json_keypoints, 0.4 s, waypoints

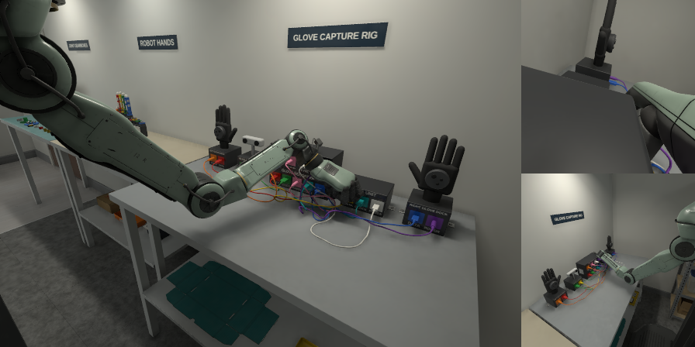R 727 -341 31, 32 -22 -92, -19 -97 17, 1, tips 17 41 128, 24 68 132, 8 54 75, -14 52 67. Base. Camera -71 -559 467, 74 53 -40, 59 -81 1
{"arm": {"points": [688.5, -314.8, 141.6, 728.8, -331.2, 29.3, 725.0, -351.3, 32.7], "thumb": [17.2, 41.3, 128.1], "index": [24.3, 68.3, 131.8], "middle": [8.2, 53.8, 75.4], "ring": [-13.6, 52.3, 67.1]}, "base": [0.0, 0.0, 0.000]}

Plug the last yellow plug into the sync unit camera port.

{"arm": {"points": [688.2, -313.8, 139.6, 728.7, -326.1, 26.4, 723.3, -354.3, 31.3], "thumb": [19.1, 34.4, 128.1], "index": [23.4, 77.1, 130.7], "middle": [8.2, 52.8, 79.4], "ring": [-13.6, 50.3, 70.2]}}
